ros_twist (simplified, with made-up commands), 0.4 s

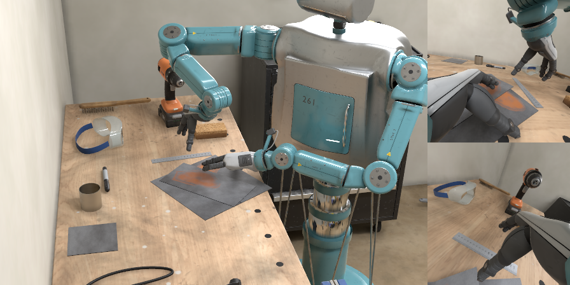R 310 -389 946, 26 -21 -94, -64 -77 0, 96, tips 15 -12 123, 21 106 124, 3 106 126. L 315 -241 905, -28 -77 -57, -87 45 -18, 96, tips 15 12 123, 21 -106 124, 4 -106 125. Camera 1736 732 1908, -72 -51 -47, -57 82 0

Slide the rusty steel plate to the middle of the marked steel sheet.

right_twist: {linear: {x: 0.000, y: 0.000, z: 0.000}, angular: {x: 0.00, y: 0.00, z: 0.00}}
right_gripper: {position: 0.096}
right_thumb: {thumb_x: 0.000, thumb_y: 0.000, thumb_z: 0.000}
right_index: {index_x: 0.000, index_y: 0.000, index_z: 0.000}
right_middle: {middle_x: 0.000, middle_y: 0.000, middle_z: 0.000}
left_twist: {linear: {x: 0.002, y: 0.000, z: -0.006}, angular: {x: 0.00, y: 0.00, z: 0.00}}
left_gripper: {position: 0.096}
left_thumb: {thumb_x: 0.000, thumb_y: 0.000, thumb_z: 0.000}
left_index: {index_x: 0.000, index_y: 0.000, index_z: 0.000}
left_middle: {middle_x: 0.000, middle_y: 0.000, middle_z: 0.000}
